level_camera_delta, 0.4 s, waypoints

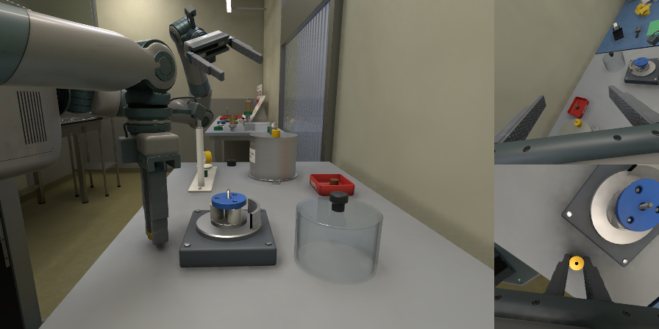R -149 215 438, -1 100 0, 55 1 -83, 27. L -19 -84 805, 69 44 -58, -73 37 -58, 128. Base. Camera 1088, 0 22 97, 100 0 0

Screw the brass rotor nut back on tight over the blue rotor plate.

R514442501500463500473 L500500500 B500500500
